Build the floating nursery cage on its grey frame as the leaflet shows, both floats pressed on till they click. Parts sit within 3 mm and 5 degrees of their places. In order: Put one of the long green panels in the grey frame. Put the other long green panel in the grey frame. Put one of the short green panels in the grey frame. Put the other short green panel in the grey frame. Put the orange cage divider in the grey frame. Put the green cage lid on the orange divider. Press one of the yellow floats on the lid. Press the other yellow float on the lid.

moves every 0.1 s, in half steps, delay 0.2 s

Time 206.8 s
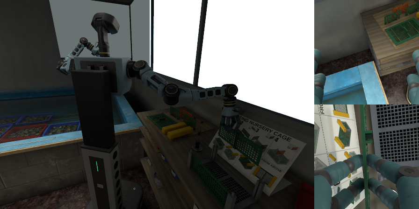C520 R604599418514597479405507470000t518491630i519506631m481507631r481493631e520551433 L375513610577560520511517402112t519566631i519434631m481434631r481566631e309533550

R493508479499496504500
hold
hold
hold
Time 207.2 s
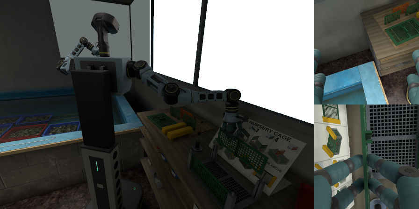C520 R602602412511597480406503465000t518491630i519506631m481507631r481493631e521550432 L375513610577560520511517402112t519566631i519434631m481434631r481566631e309533550

hold
hold
R497498499
R499498496
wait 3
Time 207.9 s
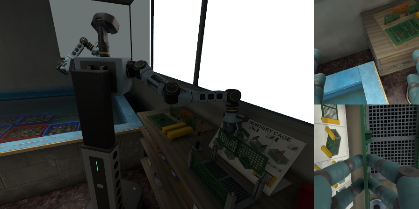C520 R602602411510597479406503465000t518491630i519506631m481507631r481493631e521550433 L375513610577560520511517402112t519566631i519434631m481434631r481566631e309533550

R498502501
R496508501i500485492
R496518501
R496528501
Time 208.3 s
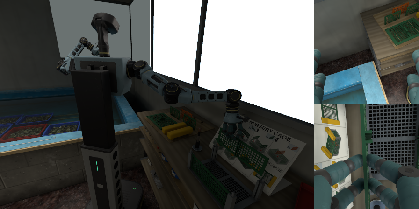C520 R602603411510597479406503465000t518491630i519506631m481507631r481493631e521550433 L375513610577560520511517402112t519566631i519434631m481434631r481566631e309533550

R498532501
R497530499
R499526498497500499500
R499522498
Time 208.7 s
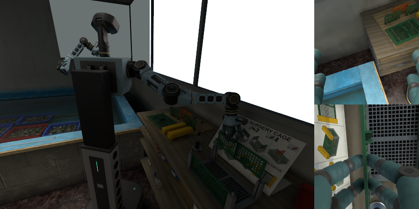C520 R602608412510597479406503465000t518491630i519506631m481507631r481493631e521552433 L375513610577560520511517402112t519566631i519434631m481434631r481566631e309533550

R498520501495500497500
R496520501495500497500
R496518501495500497500
R496514501
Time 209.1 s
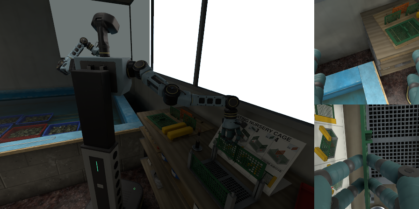C520 R602612412511597477406503465000t518491630i519506631m481507631r481493631e520553434 L375513610577560520511517402112t519566631i519434631m481434631r481566631e309533550

hold
hold
hold
hold
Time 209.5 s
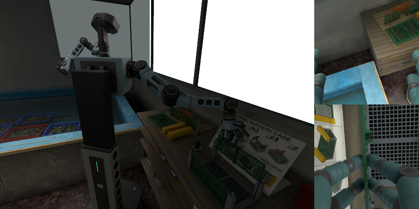C520 R602614412512596476406503465000t518491630i519506631m481507631r481493631e520554434 L375513610577560520511517402112t519566631i519434631m481434631r481566631e309533550

R497504499
R497510499
R497524499e504514511
R500538500
R500556500
R500568500500502500500
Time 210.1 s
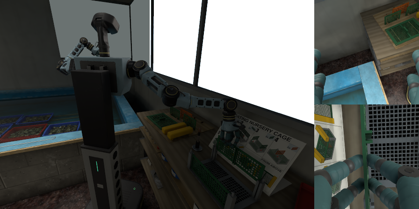C520 R602616412512596476406503465000t518491630i519506631m481507631r481493631e520555435 L375513610577560520511517402112t519566631i519434631m481434631r481566631e309533550

R497574499
R498572501
R497560499
R498546501
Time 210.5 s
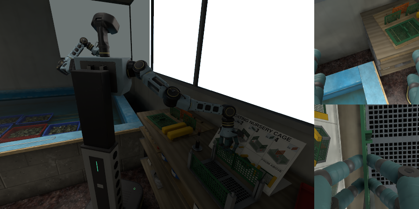C520 R602627412511596476406503466000t518491630i519506631m481507631r481493631e523557440 L375513610577560520511517402112t519566631i519434631m481434631r481566631e309533550

R497530499
R497518499
hold
hold
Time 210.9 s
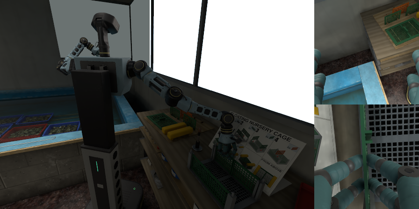C520 R602635412511596476406503466000t518491630i519506631m481507631r481493631e526558444 L375513610577560520511517402112t519566631i519434631m481434631r481566631e309533550

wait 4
Rt500504498i500493496m500491496r500508496
R499496498t500500501i500501500m500501500r500501500
R499484498t500498500i500502500m500502500r500498500
R500468500t500496500i500504500m500504500r500496500
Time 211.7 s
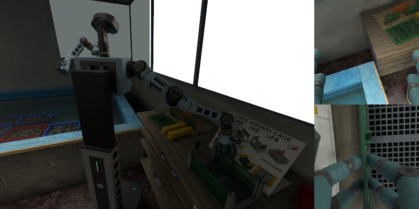C520 R602635412511596476406503466000t518490630i519507631m481508631r481492631e526558444 L375513610577560520511517402112t519566631i519434631m481434631r481566631e309533550

R499446504t500489500i500513500m500511500r500488500
R500430513t500486501i500517500m500515500r500484500
R501422531499498498500t500491501i500513500m500512500r500488500
R504424553t500496500
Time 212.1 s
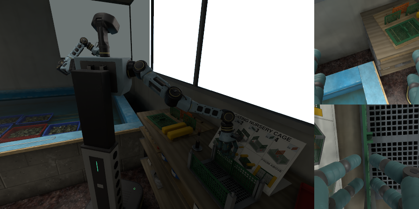C520 R602629413512596476406503466021t518480631i519517631m481518631r481483631e523557440 L376513610577560520511517402112t519566631i519434631m481434631r481566631e309533550

R507438584497496497500
R508454608
R507472630497496497500e503516516
R504486641497496497500
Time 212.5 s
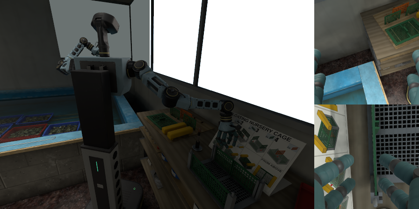C520 R603618424514596475407504464031t518476631i519524631m481524631r481476631e520557436 L375513610577560520511517402112t519566631i519434631m481434631r481566631e309533550

R500494649497496497500
R496498650497496497500
R492500651499496496500
R486502651498494494500e528498535
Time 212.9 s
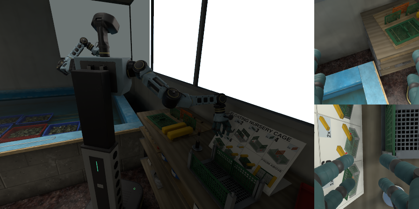C520 R604616447516595472407505462031t518476631i519524631m481524631r481476631e522559440 L375513610577560520511517402112t519566631i519434631m481434631r481566631e309533550

R480504651498494494500e530494537
R475506648499494496500e532494542
R468510646499494496500e531500551
R463512645497496497500e529504560
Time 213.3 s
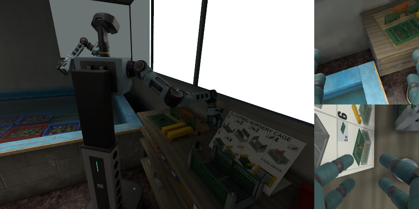C520 R601617472520594471409507459031t518476631i519524631m481524631r481476631e526559446 L375513610577560520511517402112t519566631i519434631m481434631r481566631e309533550

R459514645497494497500e531502566
R457516645497494497500e536490570
R453516640499494496500e533490573
R450518637499496496500
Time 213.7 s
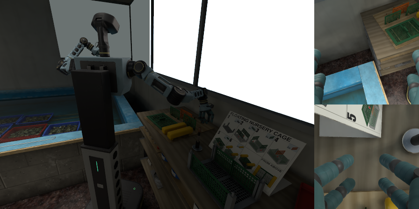C520 R595619495523592469410507456031t518476631i519524631m481524631r481476631e531559456 L375513610577560520511517402112t519566631i519434631m481434631r481566631e309533550

R445520634499496496500e517504589
R446520630497496497500e506514594
R449518614497494497500e503512589
R457514597e501506577
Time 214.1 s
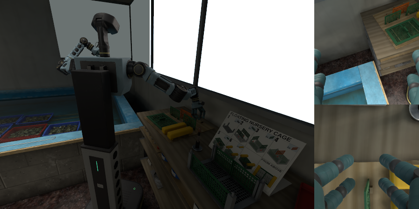C520 R587623517525591467412508454031t518476631i519524631m481524631r481476631e535559470 L375513610577560520511517402112t519566631i519434631m481434631r481566631e309533550

R467510571499496498500e501500556
R478504544501498497500e501498537
R488502523
hold
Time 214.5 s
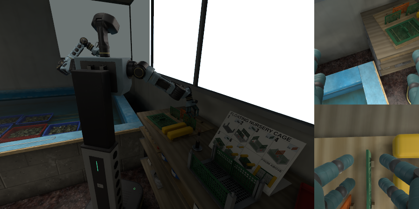C520 R581625531527590466413509452031t518476631i519524631m481524631r481476631e535560480 L375513610577560520511517402112t519566631i519434631m481434631r481566631e309533550

hold
hold
hold
hold
hold
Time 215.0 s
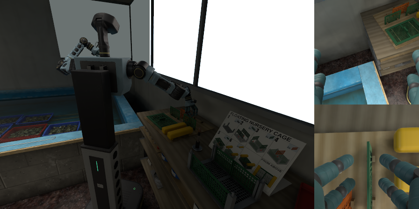C520 R580625532528590467413509452031t518476631i519524631m481524631r481476631e535560481 L375513610577560520511517402112t519566631i519434631m481434631r481566631e309533549

R499498496
hold
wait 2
R499514498t500505500i500495500m500495500r500505500
R501528497
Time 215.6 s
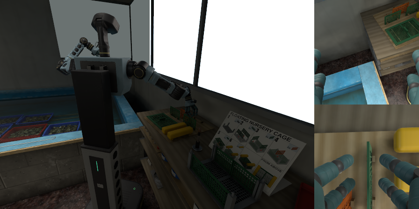C520 R580625532528590467413509452031t518476631i519524631m481524631r481476631e535560481 L375513610577560520511517402112t519566631i519434631m481434631r481566631e309533549

R499542498t500505500i500495500m500495500r500505500
R499546498499502503500t500505500i500495500m500495500r500505500
R499544498t500505500i500495500m500495500r500505500
R499538498500500500500t500505500i500495500m500495500r500505500
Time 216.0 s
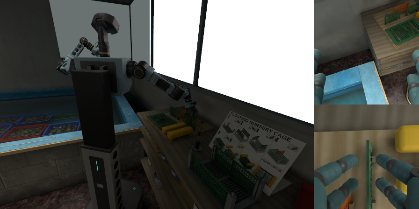C520 R580631532527590467413509452020t518482631i519519631m481519631r481481631e533562483 L375513610577560520511517402112t519566631i519434631m481434631r481566631e309533550

R499524498t500505500i500495500m500495500r500505500
Rt500505500i500495500m500495500r500505500
Rt500505500i500495500m500495500r500505500
R499500496t500505500i500495500m500495500r500505500
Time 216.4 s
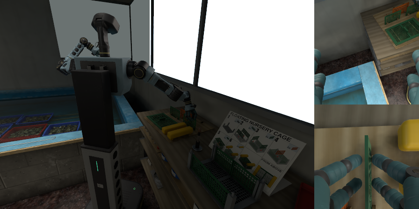C520 R580636532527590467413509452008t518488631i519513631m481513631r481487631e532564485 L375513610577560520511517402112t519566631i519434631m481434631r481566631e309533549

Rt500505500i500495500m500495500r500505500
Rt501500500i500495500m500499500r500505500
Rt500502499i500497499m500496499r500502499
Rt500506497i500492496m500490495r500507496
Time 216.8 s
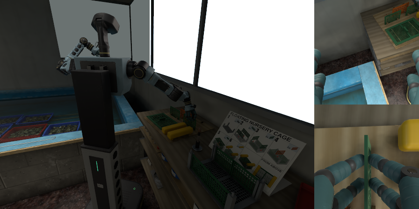C520 R580636532527590467413509452001t519491632i519509632m481510632r481492632e532564485 L375513610577560520511517402112t519566631i519434631m481434631r481566631e309533549

R499496498t500511495i500486493m500485493r500513493
R499490498t500512495i500485492m500483492r500515493
R499476498t500511495m500484492r500514493
R499462498
R497448499
R499442498
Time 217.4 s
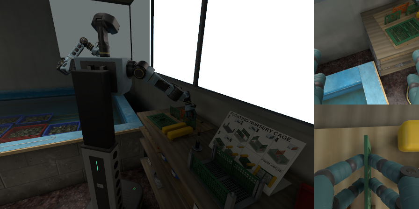C520 R580634532527590467413509452000t518493631i519508631m481509631r481494630e533563484 L375513610577560520511517402112t519566631i519434631m481434631r481566631e309533550

R499448498
R499460498
R499474498
hold
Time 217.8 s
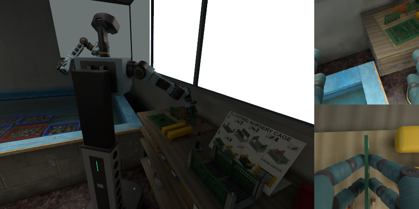C520 R580626532528590467413509452000t518493631i519508631m481509631r481494630e535560481 L375513610577560520511517402112t519566631i519434631m481434631r481566631e309533549

hold
hold
hold
Re493512504
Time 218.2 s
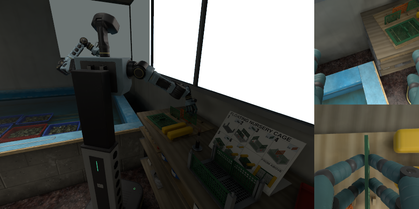C520 R580624532527590467413509452000t518493631i519508631m481509631r481494630e535559481 L375513610577560520511517402112t519566631i519434631m481434631r481566631e309533550

Re485524507
Re477534507
Re478534509
hold
hold
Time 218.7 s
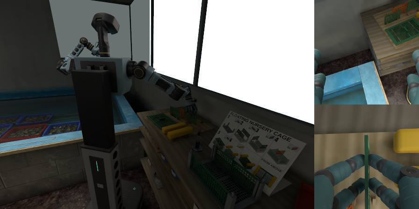C520 R581623532527590467413509452000t518493631i519508631m481509631r481494630e533563482 L375513610577560520511517402112t519566631i519434631m481434631r481566631e309533549

hold
hold
R502492493500498500500
R507482487501496502500e511484488
R518464478501492502500e525462473
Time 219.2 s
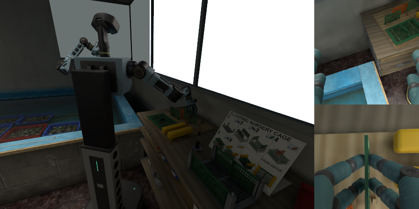C520 R580624532527590467413509452000t518493631i519508631m481509631r481494630e532565482 L375513610577560520511517402112t519566631i519434631m481434631r481566631e309533549

R529446466503488503500e538438459
R542424452503484503500e541420443
R550406438504480505500e540404433
R553394429504474505500e531402425
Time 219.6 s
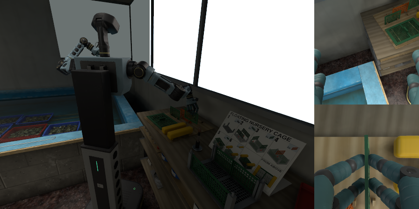C520 R584618529528591469415508448000t518493631i519508631m481509631r481494630e537556476 L375513610577560520511517402112t519566631i519434631m481434631r481566631e309533549

R553388427504470505500e515426426
R550386426504466505500e495470428
R550390418502466506500
R550400403502464506500
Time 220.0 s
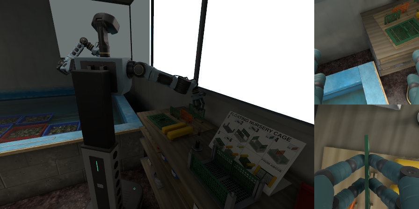C520 R593602518529592475423507437000t518493631i519508631m481509631r481494630e540544463 L375513610577560520511517402112t519566631i519434631m481434631r481566631e309533550

R545414390499460504500
R540432379499458503500
R532450373499454503500
R522468370499454503500
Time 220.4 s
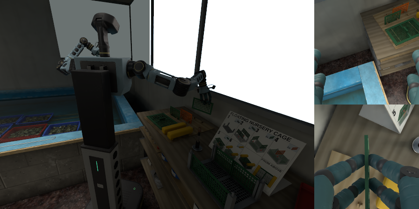C520 R601586504531594484438507421000t518493631i519508631m481509631r481494630e535548453 L375513610577560520511517402112t519566631i519434631m481434631r481566631e309533550

R509482367497452503500i500484492r500513494
R498492366496452501500
R488500366496450501500
R476506367496450501500
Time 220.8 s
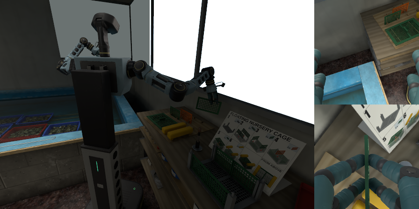C520 R605580484532594493462506408000t518493631i519508631m481509631r481494630e528553443 L375513610577560520511517402112t519566631i519434631m481434631r481566631e309533550

R465510368497450499500e426532443
R456520371497450499500e419534448
R448532374497452499500e414534451
R442550380497454499500
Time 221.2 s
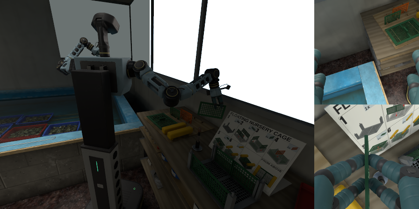C520 R601581463533594501489505401000t518493631i519508631m481508631r481493631e516558433 L375513610577560520511517402112t519566631i519434631m481434631r481566631e309533550

R439562385499456498500
R438574394501458497500
R438580402501460497500
R445576417501466497500
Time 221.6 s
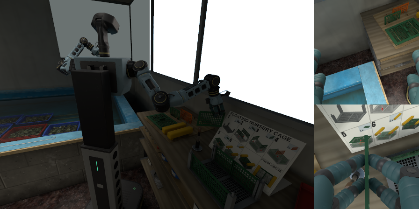C520 R592589444533594509515504401000t518493631i519508631m481508631r481493631e501563426 L375513610577560520511517402112t519566631i519434631m481434631r481566631e309533550

R451566431499472498500e441518493
R464548452499482498500
R475534468499488498500
hold
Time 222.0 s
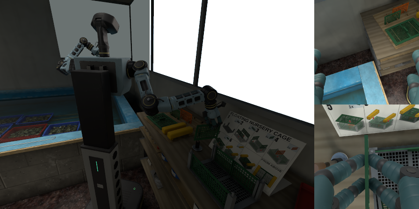C520 R584601431532593516534505406000t518493631i519508631m481508631r481493631e491565424 L375513610577560520511517402112t519566631i519434631m481434631r481566631e309533550

hold
hold
R499500498
hold
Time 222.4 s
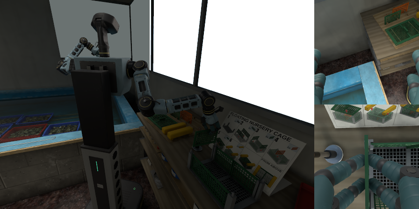C520 R581604428532593517537504407000t518493631i519508631m481508631r481493631e489566424 L375513610577560520511517402112t519566631i519434631m481434631r481566631e309533550

hold
R500504500
R500510500
R500520500499498498500
R500528500
R500534500
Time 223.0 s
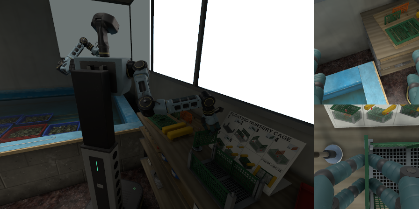C520 R581605428532593517537504407000t518493631i519508631m481508631r481493631e489566424 L375513610577560520511517402112t519566631i519434631m481434631r481566631e309533550

R500534500
R500528500499500498500
R499522498501500496500
R497520497502500493500
